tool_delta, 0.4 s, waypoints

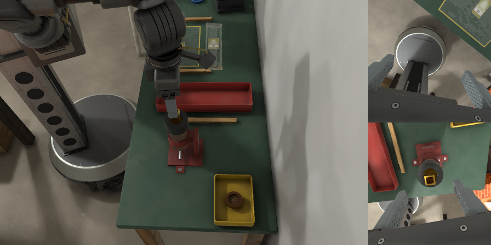R -69 566 461, 0 100 0, 3 0 -100, 74. L -264 586 1010, 0 100 0, 32 0 -95, 110. Base. Camera 1618, -6 82 57, 100 7 0

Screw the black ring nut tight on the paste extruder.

R500501497500500500500 L500501500 B500500500
